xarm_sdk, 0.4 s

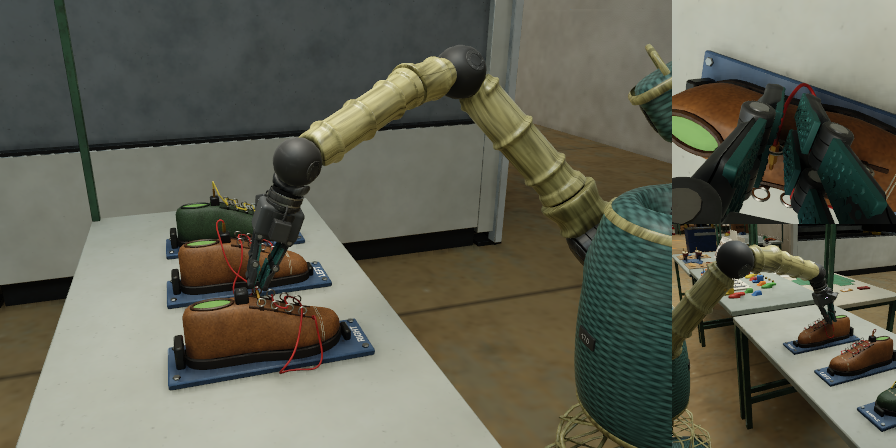R 855 -9 964, 35 2 -94, -92 -18 -35, 12. Camera 767 969 1426, -6 -94 -35, -100 7 -1
arm.set_servo_cartesian([855.2, -9.2, 963.6, -159.5, -2.8, -79.7])
arm.set_gripper_position(93)

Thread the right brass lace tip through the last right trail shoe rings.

arm.set_servo_cartesian([844.7, 2.2, 981.6, -158.6, -14.7, -83.7])
